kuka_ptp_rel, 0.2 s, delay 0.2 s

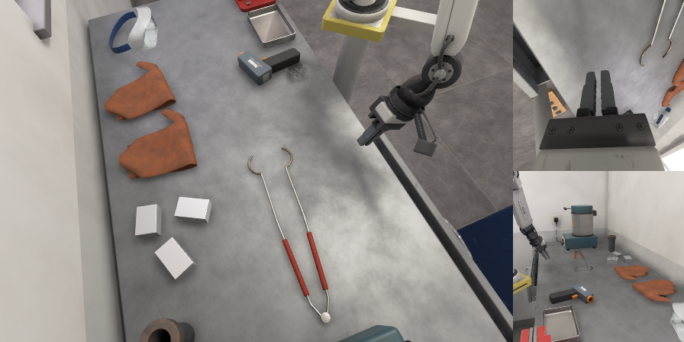R joints -32 27 124 -53 35 34, 476 127 228, 32 -33 -88, 62 -63 47, 6. Camera 866 87 753, -38 -25 -89, -43 90 -7

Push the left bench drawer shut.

PTP_REL {A1 -6.74, A2 3.66, A3 -3.65, A4 1.48, A5 3.39, A6 4.41}
GRIP(0.3)
